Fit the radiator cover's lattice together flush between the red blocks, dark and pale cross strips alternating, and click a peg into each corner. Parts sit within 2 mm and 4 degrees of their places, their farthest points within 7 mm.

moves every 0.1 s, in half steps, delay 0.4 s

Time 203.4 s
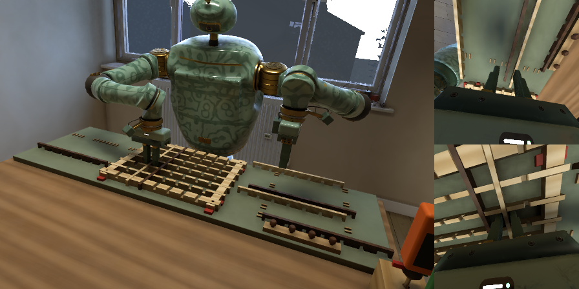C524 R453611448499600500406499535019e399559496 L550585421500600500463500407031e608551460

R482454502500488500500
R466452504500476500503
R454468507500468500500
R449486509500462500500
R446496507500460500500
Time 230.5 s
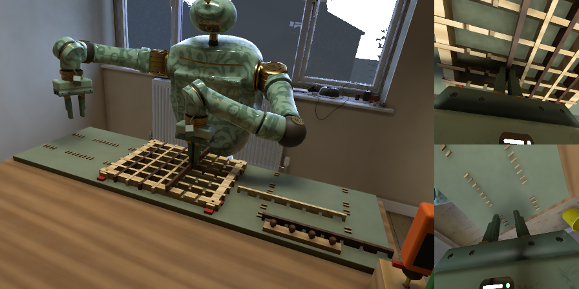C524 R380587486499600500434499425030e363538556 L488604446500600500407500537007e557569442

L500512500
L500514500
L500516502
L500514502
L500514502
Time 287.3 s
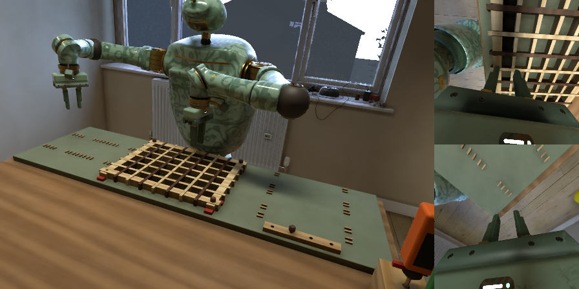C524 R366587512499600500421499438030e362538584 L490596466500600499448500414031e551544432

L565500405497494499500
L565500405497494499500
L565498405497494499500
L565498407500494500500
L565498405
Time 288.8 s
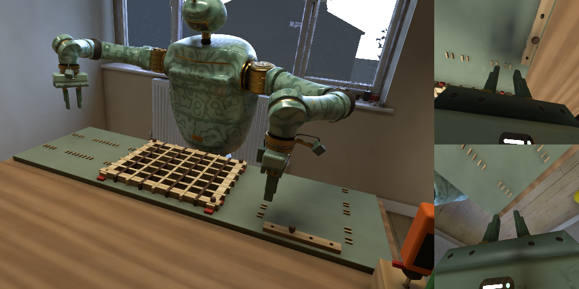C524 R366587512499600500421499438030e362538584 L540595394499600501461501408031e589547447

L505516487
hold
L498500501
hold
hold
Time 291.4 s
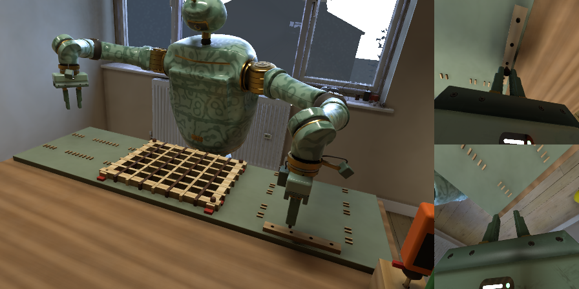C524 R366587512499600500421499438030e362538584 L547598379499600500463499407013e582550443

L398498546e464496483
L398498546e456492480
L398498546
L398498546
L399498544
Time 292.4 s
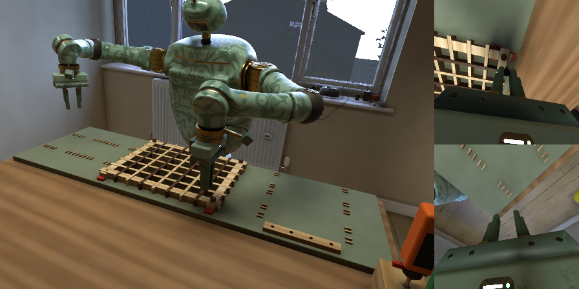C524 R366587512499600500421499438030e362538583 L496594401500600500463500407013e562547435

L399498544
L398498546
L398498546
L397496544
L399496544
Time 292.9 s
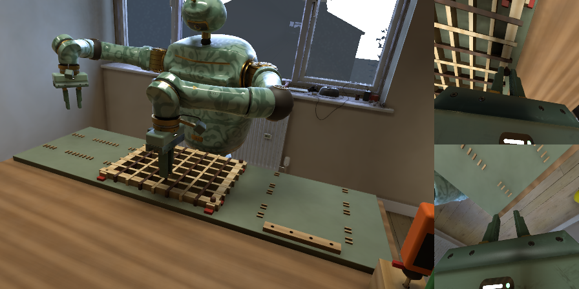C524 R366587512499600500421499438030e362538584 L469594413500600500463500407013e541546432

L400498545
L405504543
L414510537
L439518525
L467520515
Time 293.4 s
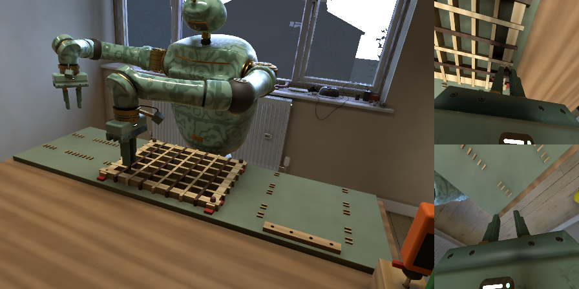C524 R366587512499600500421499438030e362538584 L442594424500600500463500407013e515545437

L489514505
hold
L500500500
hold
hold
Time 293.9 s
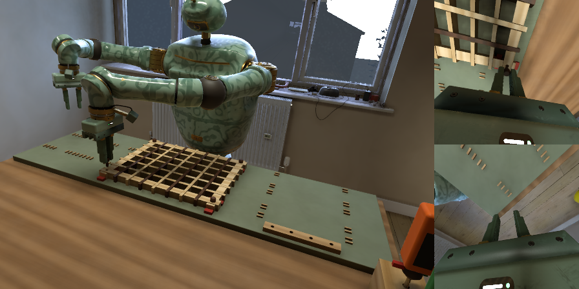C524 R366587512499600500421499438030e362538584 L425597431500600499463499407013e496546447

L502504499
L502508499
L502510499
L500510500
L500510500
L500510500
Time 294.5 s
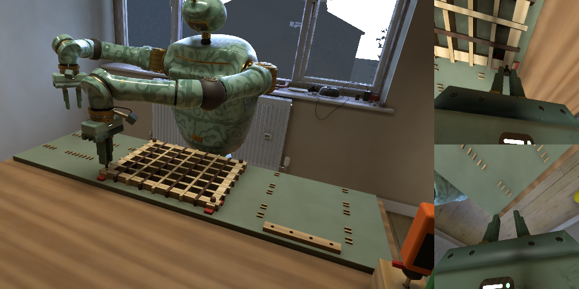C524 R366587512499600500421499438030e362538584 L425599431499600499463499407013e496547448

L502510499
L503512501
L501512502
L500510500
hold
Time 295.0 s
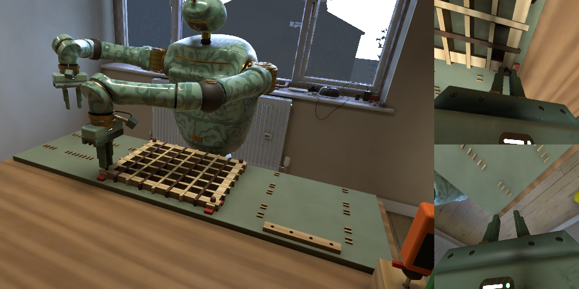C524 R366587512499600500421499438030e362538584 L425601431499600499463499407013e496549448

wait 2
L501506502
L500510500
L500514500
L500516500
L500520500
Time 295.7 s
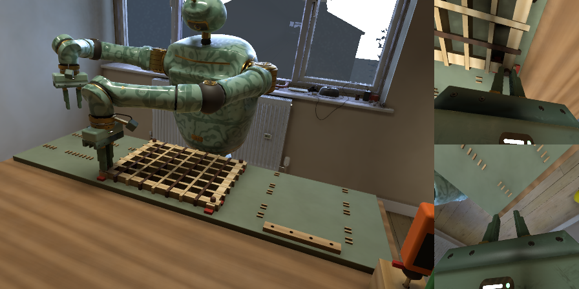C524 R366587512499600500421499438030e362538584 L425603431500600499463499407013e496550448

L500522500
hold
hold
L502510499
L502506499500500500511
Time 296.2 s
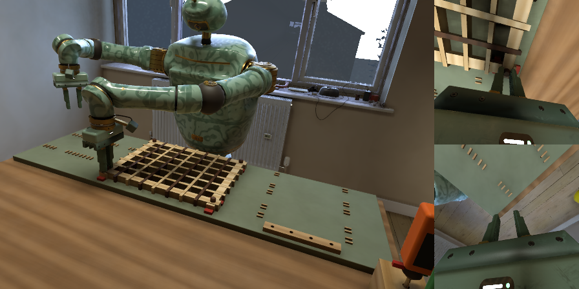C524 R366587512499600500421499438030e362538584 L425604431499600499463499407014e496550448

L502504499
hold
L500502500
L500498500
L500484500
L505470502
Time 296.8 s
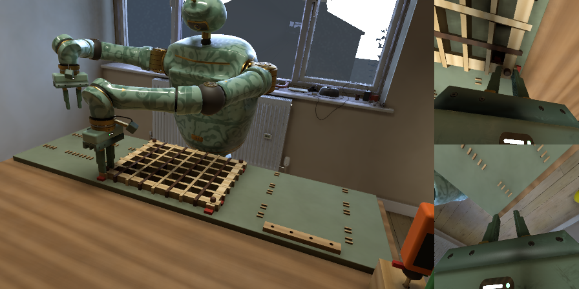C524 R366587512499600500421499438030e362538584 L425605431499600499463499407025e496551448

L527462521500500500500
L549466541500500500475
L571480556
L582492564
L587500570
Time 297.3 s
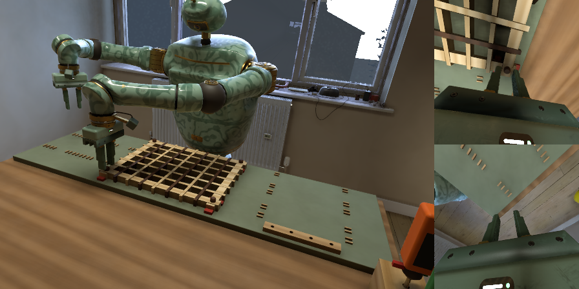C524 R366587512499600500421499438030e362538584 L426601432499600499463499407025e497549447

L587504570
L582510566
L572514557503500497525
L550522539
L527526521502500499485
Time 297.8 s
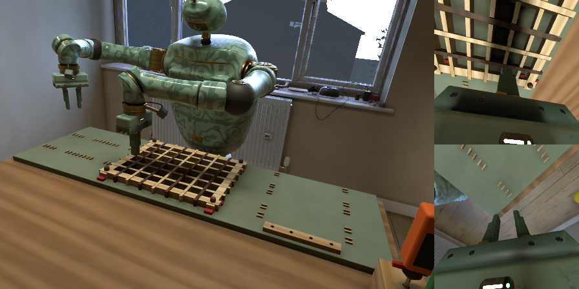C524 R366587512499600500421499438030e362538584 L445598447499600498463498407000e515546437

L511526510
L504522505
L501514502
L500510500
hold
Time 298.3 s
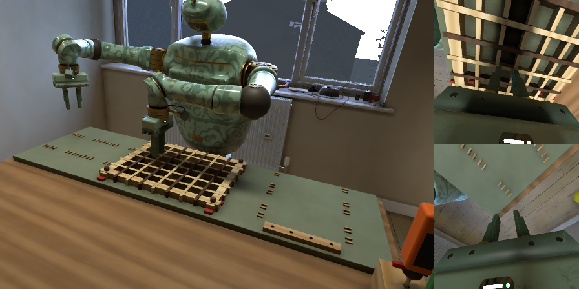C524 R366587512499600500421499438030e362538584 L458603457499600499463499407008e526547434

hold
hold
L500490500
L505476498
L532464488
L563464478
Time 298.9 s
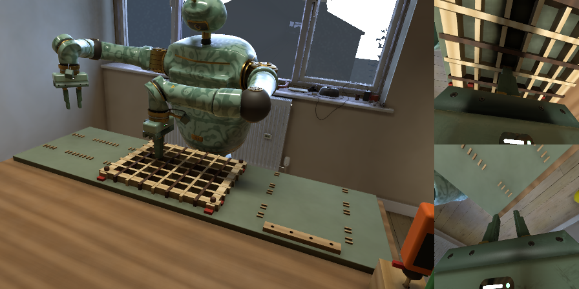C524 R366587512499600500421499438030e362538584 L458605458500600499463499407000e527549434

L586478468
L595492463
L595504463
L586512468
L560520477
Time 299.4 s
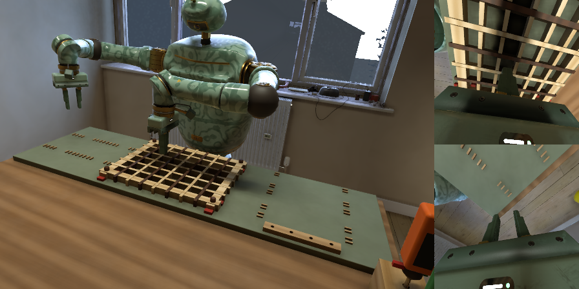C524 R366587512499600500421499438030e362538584 L465599455500600499463499407000e533545433

L530526489
L512526497
L504520500
L501514502
L500510500
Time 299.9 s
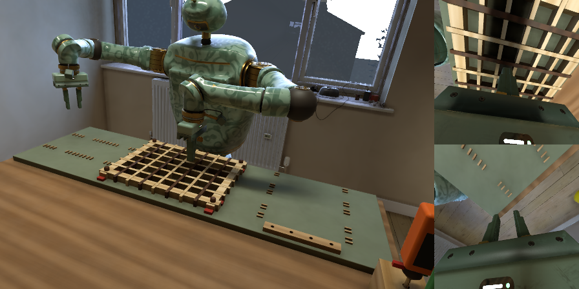C524 R366587512499600500421499438030e362538584 L486601447499600500463499407000e558546433

L500506500
hold
hold
hold
L500492500
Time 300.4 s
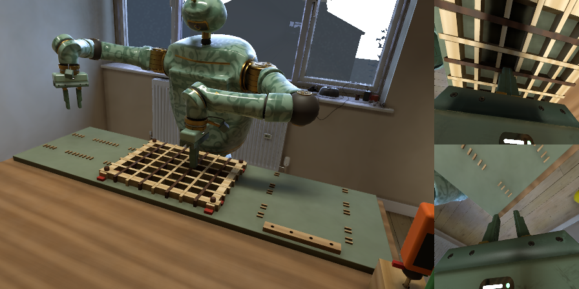C524 R366587512499600500421499438030e362538584 L488605446500600500463500407000e559549434

L502474499
L511448491
L522430481500500500540
L542428466500500500540
L557436452499500498540
L566446442499500498520
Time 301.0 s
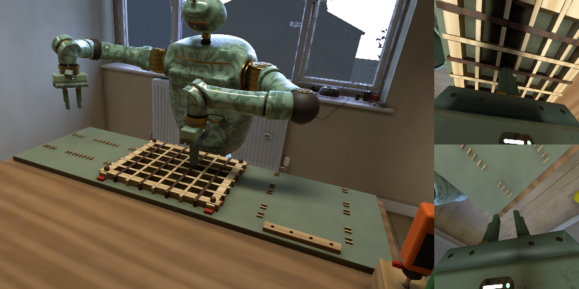C524 R366587512499600500421499438030e362538584 L488602446500600500463500407000e559548434

L570456437
L574462436
L574464436
L569466440
L561470446
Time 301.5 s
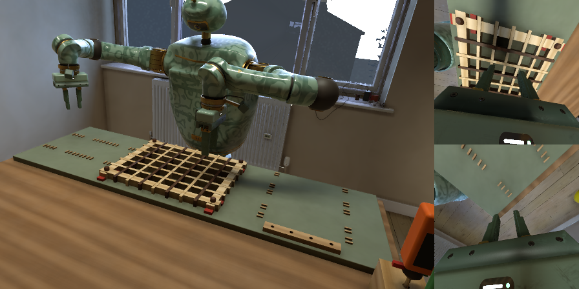C524 R366587512499600500421499438030e362538584 L501585435500600500463499407050e571539437

L547478459
L531486473
L516492486
hold
hold
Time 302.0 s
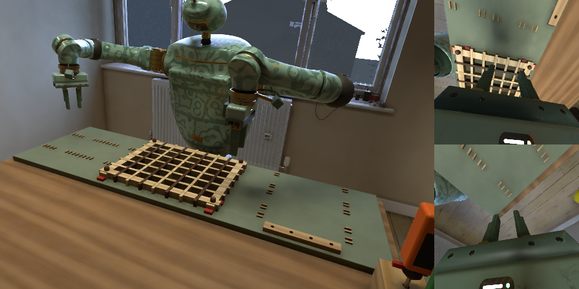C524 R366587512499600500421499438030e362538584 L519577419499600500463500407050e584537444

hold
hold
hold
hold
hold
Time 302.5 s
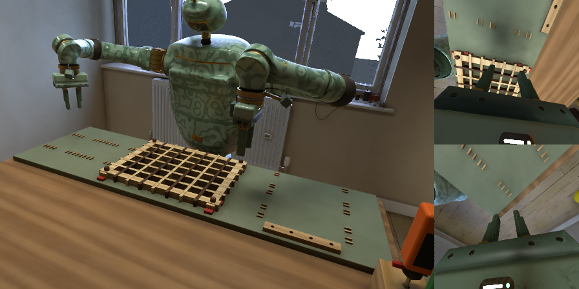C524 R366587512499600500421499438030e362538584 L521575417500600500463500407050e586537445

hold
hold
hold
hold
hold
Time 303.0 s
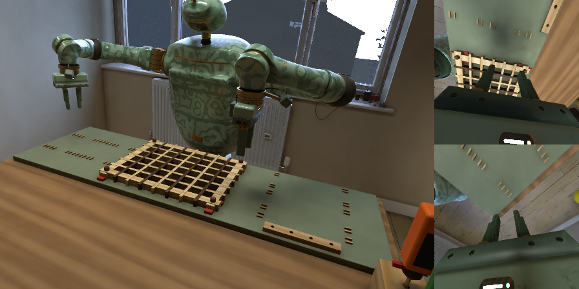C524 R366587512499600500421499438030e362538584 L521575417500600500463500407050e586537445

done
